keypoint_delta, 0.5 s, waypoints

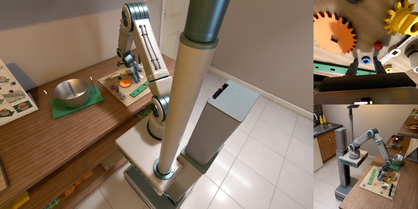R -107 653 846, 37 93 -6, 17 -1 99, 45. Base. Camera 678, 4 74 68, 100 -6 0

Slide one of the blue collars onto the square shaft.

R499500500506500526496501471 B500500500
